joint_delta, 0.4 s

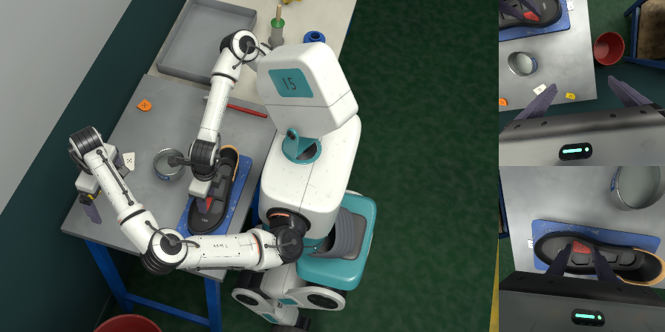R joints 125 -5 -105 99 -56 70 93, 305 93 43, 1 0 -100, 0 -100 0, 53. L joints 122 34 -102 70 113 -105 37, 521 239 191, 0 0 -100, 0 100 0, 128. Torso joints 218. Base. Camera -22 813 1530, 14 -50 -85, -95 -31 3

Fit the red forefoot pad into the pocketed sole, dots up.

R504504505499505507497468 B500500500
